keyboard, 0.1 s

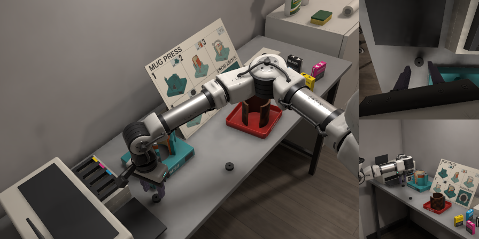R -166 763 552, 1 100 1, -87 0 50, 44. Base. Camera 816, -8 66 74, 99 12 0

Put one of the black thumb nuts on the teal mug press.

> f7
